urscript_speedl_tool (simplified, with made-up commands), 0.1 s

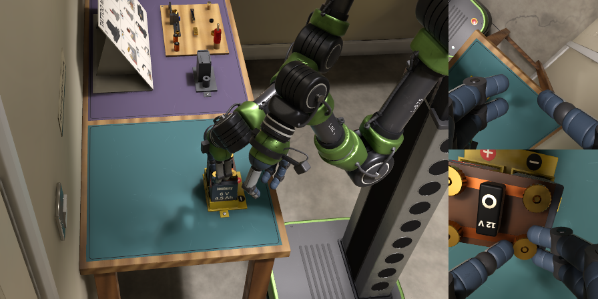R 56 1238 1019, 1 100 0, 41 -1 -91, 13, tips 0 -17 144, 12 12 146, -12 14 146. L 136 952 755, 0 100 0, -68 0 -74, 25, tips 0 21 145, 12 -21 147, -12 -20 147. Base. Camera 1365, 5 75 66, 100 -6 0

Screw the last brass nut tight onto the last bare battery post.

right: speedl(in_tool([0.004, 0.002, 0.002, -0.09, 0.04, -1.95]), a=5)
right: rq_move(221)
right: set_thumb([0.000, -0.010, 0.002])
right: set_index([0.000, 0.009, 0.002])
right: set_middle([0.000, 0.010, 0.000])
left: speedl(in_tool([-0.003, -0.002, -0.001, 0.00, 0.00, 0.00]), a=5)
left: rq_move(205)
left: set_thumb([0.000, 0.000, 0.000])
left: set_index([0.000, 0.000, 0.000])
left: set_middle([0.000, 0.000, 0.000])
set_base([0.000, 0.000, 0.00])
